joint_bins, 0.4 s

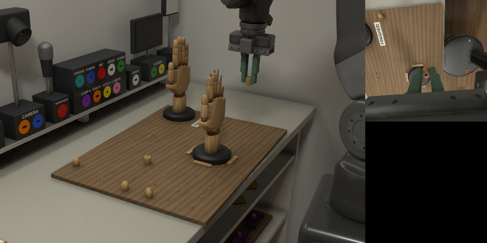R joints 30 27 92 0 61 -117, 409 -280 207, 0 -1 -100, -100 6 0, 16. Torso joints 480. Base. Camera 55 940 585, 38 -85 -38, -91 -42 3

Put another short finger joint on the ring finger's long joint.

96 107 113 128 164 160 1 128 128 128 128
